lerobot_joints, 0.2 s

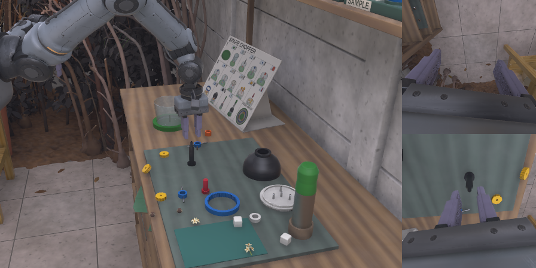R joints 29 133 -72 115 -45 21 66, 139 -653 126, 0 0 -100, -36 93 0, 30. L joints 64 -20 -10 41 -1 -106 23, 666 -11 140, 0 0 -100, 0 100 0, 94. Torso joints 731. Base. Camera -1049 -714 716, 89 2 -45, 3 -100 0
{"right_j1.pos": 29.0, "right_j2.pos": 133.5, "right_j3.pos": -71.9, "right_j4.pos": 114.6, "right_j5.pos": -44.7, "right_j6.pos": 20.9, "right_j7.pos": 66.1, "right_grip.pos": 32, "left_j1.pos": 63.5, "left_j2.pos": -20.2, "left_j3.pos": -9.5, "left_j4.pos": 40.6, "left_j5.pos": -0.8, "left_j6.pos": -105.8, "left_j7.pos": 23.0, "left_grip.pos": 100, "t1.pos": 731.2, "forward.pos": 0.0, "left.pos": 0.0, "turn_left.pos": 0.0}

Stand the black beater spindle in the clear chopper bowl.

{"right_j1.pos": 29.0, "right_j2.pos": 132.4, "right_j3.pos": -72.8, "right_j4.pos": 114.6, "right_j5.pos": -44.0, "right_j6.pos": 19.6, "right_j7.pos": 66.3, "right_grip.pos": 32, "left_j1.pos": 63.5, "left_j2.pos": -20.2, "left_j3.pos": -9.5, "left_j4.pos": 40.6, "left_j5.pos": -0.8, "left_j6.pos": -105.9, "left_j7.pos": 23.0, "left_grip.pos": 100, "t1.pos": 731.1, "forward.pos": 0.1, "left.pos": 0.1, "turn_left.pos": 0.0}
